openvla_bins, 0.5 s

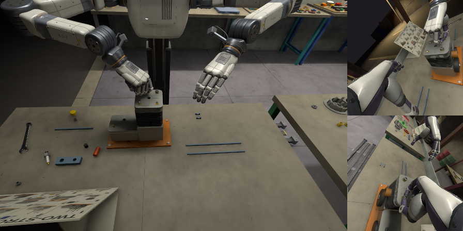R -128 -83 639, -5 69 72, 97 22 -14, 1, tips 19 34 107, 18 57 108, 7 43 64, -10 41 57, -22 40 52. L 116 -85 578, -16 77 61, 63 -40 67, 96, tips 15 19 119, 21 -112 121, 4 -112 122, -12 -113 118, -28 -111 98. Base. Camera 626, 5 -69 -72

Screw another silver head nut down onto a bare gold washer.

126 128 128 122 210 212 0 128 128 128 128 128 128 128 129 128 127 130 126 128 129 127 128 128 128 128 128 128 255 128 128 128 128 128 128 128 128 128 128 128 128 128 128 128 128 128 128
